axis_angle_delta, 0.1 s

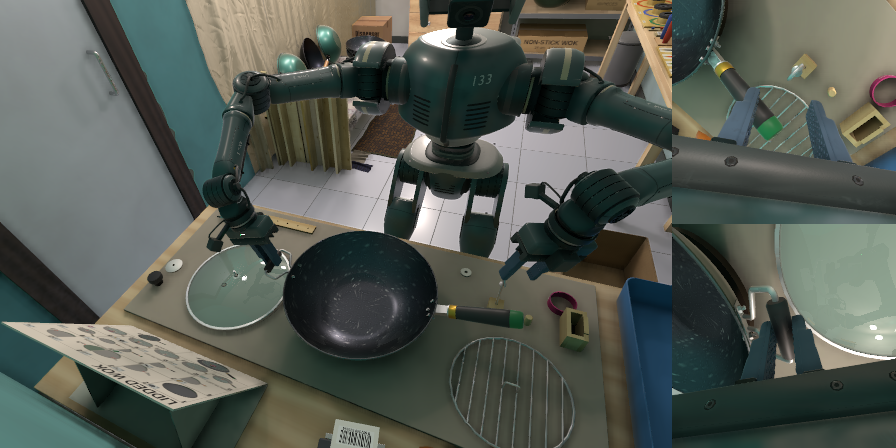R 530 -309 107, 0 34 -94, 2 -94 -34, 17. L 463 208 192, -1 -29 -96, -48 84 -25, 48. Base. Camera 954 110 748, -63 -35 -69, -39 91 -10

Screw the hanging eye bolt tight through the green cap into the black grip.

right position: 0.0 0.0 0.0; rotation: 0.99 0.12 0.11 0.6; gripper: 1.3
left position: -1.3 -1.0 1.0; rotation: 0.58 -0.17 -0.80 16.5
base: 0.0 0.0 0.0
